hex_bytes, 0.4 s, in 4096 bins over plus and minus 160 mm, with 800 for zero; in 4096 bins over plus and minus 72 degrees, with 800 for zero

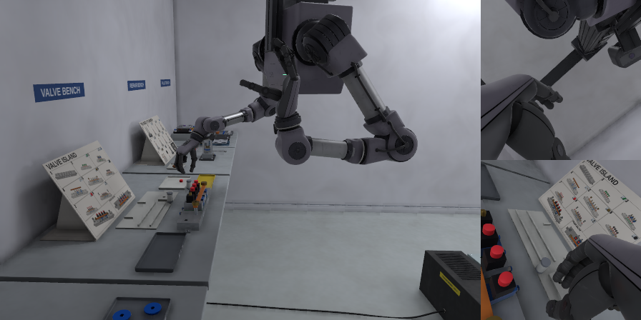R -232 409 1461, 2 100 -5, -82 -1 -57, 25, tips 15 27 125, 22 67 126, 5 67 125, -11 40 66, -27 38 60. L 47 -28 845, -78 -62 -4, -62 78 -4, 96, tips 15 12 123, 26 -105 124, 5 -106 125, -16 -106 122, -40 -102 103. Base. Camera 545, 0 24 97, 100 -1 0

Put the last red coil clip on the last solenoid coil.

3A76A97CA7FE7E2985BC8800800800800800800800800800800800800800800800800800800800800800000800800800800800800800800800800800800800800800800800800
